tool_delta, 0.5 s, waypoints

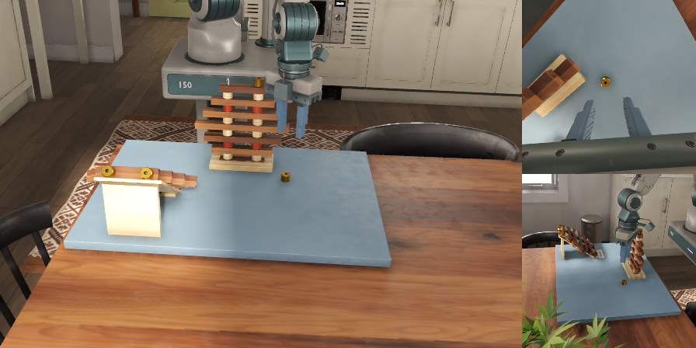R 77 493 1104, 0 100 0, 78 0 -62, 38. Camera 1402, 1 48 88, 100 -3 0

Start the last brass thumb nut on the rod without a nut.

R501492595500500447500
